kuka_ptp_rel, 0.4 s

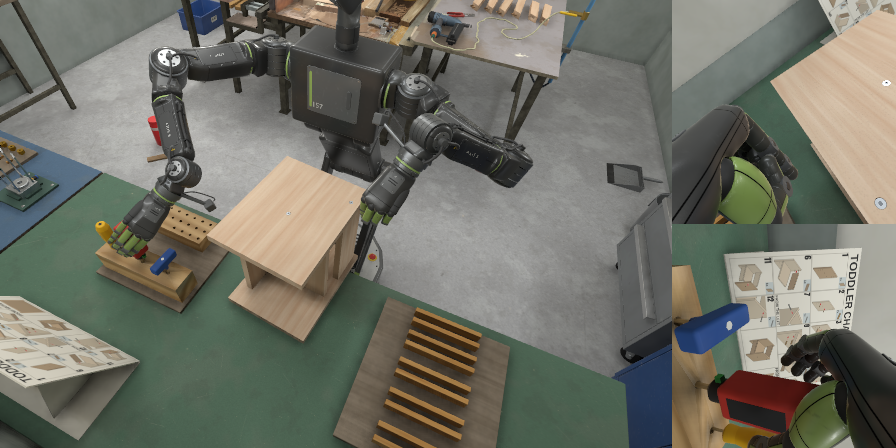R joints 101 33 -122 83 40 -60 41, 662 -289 996, 23 -68 -70, 95 32 0, 76, tips 20 2 124, 21 94 125, 4 90 125, -13 90 122, -28 90 109. L joints 76 66 -47 116 84 -82 39, 455 246 1153, -4 -21 -98, -98 21 -1, 0, tips 21 -44 80, 18 -48 125, 7 -44 74, -10 -40 67, -22 -39 59. Torso joints 459. Base. Camera 995 379 1778, -60 -22 -77, -41 91 6

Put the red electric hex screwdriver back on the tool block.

R: PTP_REL {A1 1.25, A2 8.19, A3 -0.54, A4 5.72, A5 -3.74, A6 14.64, A7 -9.92}
R: GRIP(75.6)
R: SET_thumb({thumb_x -0.9, thumb_y 1.4, thumb_z -0.4})
R: SET_index({index_x 0.0, index_y -0.9, index_z -0.4})
R: SET_little({little_x -0.3, little_y 2.7, little_z -0.7})
L: PTP_REL {A1 -0.05, A2 0.00, A3 -0.01, A4 -0.06, A5 -0.01, A6 0.04, A7 -0.06}
